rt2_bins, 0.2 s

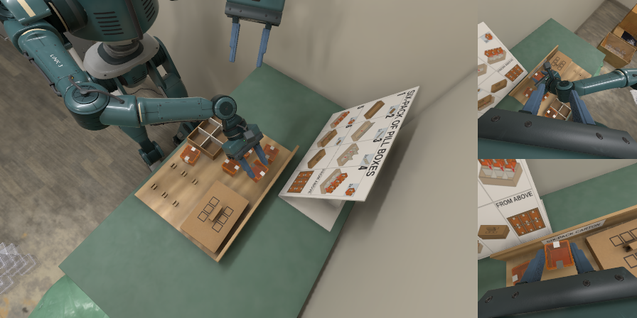R 679 3 101, 72 2 -69, 4 -100 1, 49. L 539 54 375, 37 -52 -77, -81 -58 0, 48. Camera 807 -271 739, -26 35 -90, 70 71 8

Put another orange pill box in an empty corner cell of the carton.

0 98 123 141 128 129 134 165 128 128 128 128 128 128 144
